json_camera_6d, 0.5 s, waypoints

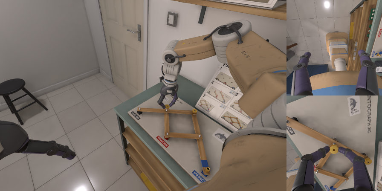R 129 53 756, 2 74 67, 93 -26 26, 21, tips 0 -20 146, 0 18 146. L -211 155 259, 0 75 67, 76 -43 48, 126, tips 0 75 146, 0 -74 147. Base. Head -40 42. Camera 639, 0 -74 -67
{"right": {"position": [0.129, 0.053, 0.756], "rotation": [-0.370, -0.613, 0.698, 0.929, -0.264, 0.261], "gripper": 0.021, "thumb": [0.000, -0.020, 0.146], "index": [0.000, 0.018, 0.146]}, "left": {"position": [-0.211, 0.155, 0.259], "rotation": [-0.646, -0.508, 0.570, 0.764, -0.432, 0.480], "gripper": 0.126, "thumb": [0.000, 0.075, 0.146], "index": [0.000, -0.074, 0.147]}, "base": [0.000, 0.000, 0.000], "head": [-0.700, 0.735]}

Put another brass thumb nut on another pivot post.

{"right": {"position": [0.129, 0.069, 0.770], "rotation": [-0.371, -0.614, 0.697, 0.928, -0.264, 0.261], "gripper": 0.005, "thumb": [0.000, -0.015, 0.144], "index": [0.000, 0.010, 0.144]}, "left": {"position": [-0.211, 0.155, 0.260], "rotation": [-0.646, -0.507, 0.571, 0.764, -0.432, 0.480], "gripper": 0.126, "thumb": [0.000, 0.075, 0.146], "index": [0.000, -0.074, 0.147]}, "base": [0.000, 0.000, 0.000], "head": [-0.698, 0.735]}
